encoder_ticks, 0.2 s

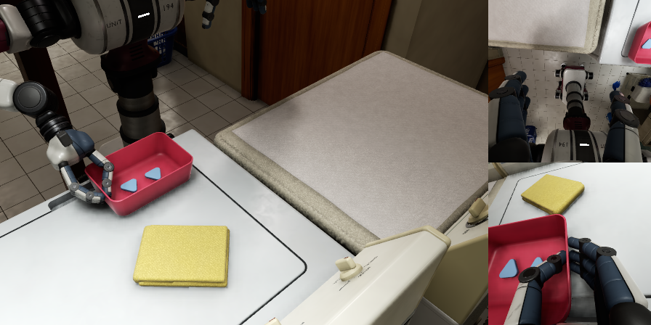R joints 138 80 35 130 44 45 -17, 547 -358 1085, 79 7 -61, 0 -99 -12, 0, tips 0 -10 144, 23 5 146, 0 5 146, -23 5 146. L joints 135 23 81 86 129 101 -26, 453 80 1319, 0 0 -100, 0 -100 0, 126, tips 0 76 145, 23 -74 147, 0 -74 147, -23 -74 147. Torso joints 266. Camera 1205 -544 1738, -55 49 -67, 66 75 1
3617,2963,2452,3524,2545,2563,1855,0,0,-10,144,23,5,146,0,5,146,-23,5,146,3579,2305,2972,3024,3519,3200,1753,126,0,76,145,23,-74,147,0,-74,147,-23,-74,147,266

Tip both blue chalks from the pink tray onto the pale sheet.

3617,2963,2452,3524,2545,2562,1855,0,0,16,129,23,-9,139,0,-8,140,-23,-8,140,3579,2305,2972,3024,3519,3200,1753,126,0,76,145,23,-74,147,0,-74,147,-23,-74,147,266
